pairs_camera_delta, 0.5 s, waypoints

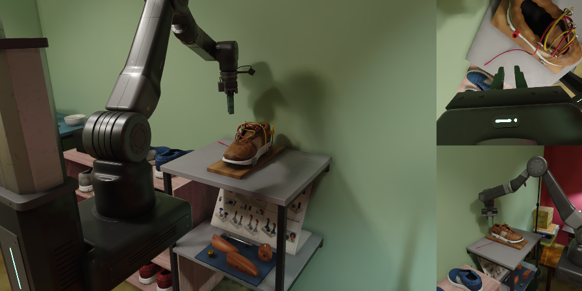R 50 -139 1314, 6 95 32, 9 31 -95, 22. Base. Camera 1253, -3 -95 -32

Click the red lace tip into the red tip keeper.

position x=-27 y=+72 z=+89 rotation rx=+1.9 ry=+46.2 rz=+17.4 | base forward=+0 left=+0 turn_left=+0.0
